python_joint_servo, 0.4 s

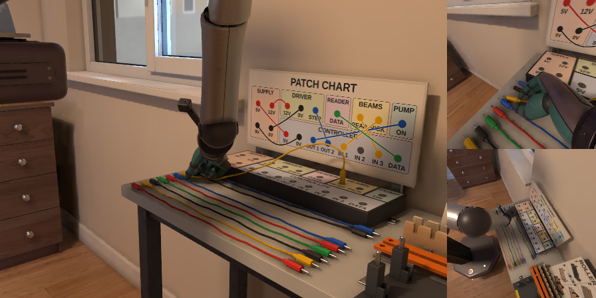R joints 38 84 29 96 -97 -23 59, 501 90 14, -19 61 -77, 95 30 0, 5, tips 15 33 124, 16 62 125, 6 43 74, -10 40 66, -21 39 60. Torso joints 777. Base. Camera -98 -701 332, 64 73 -25, 75 -66 1
arm.servo_j([0.671, 1.460, 0.509, 1.682, -1.692, -0.407, 1.033])
arm.gripper.move(0.005)
arm.move_thumb(0.015, 0.033, 0.124)
arm.move_index(0.016, 0.062, 0.125)
arm.move_middle(0.006, 0.043, 0.074)
arm.move_ring(-0.010, 0.040, 0.066)
arm.move_little(-0.021, 0.039, 0.060)
torso.move(0.777)
base.move(0.000, 0.000, 0.000)

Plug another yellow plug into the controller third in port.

arm.servo_j([0.672, 1.472, 0.524, 1.684, -1.672, -0.390, 1.007])
arm.gripper.move(0.006)
arm.move_thumb(0.015, 0.032, 0.124)
arm.move_index(0.015, 0.062, 0.125)
torso.move(0.778)
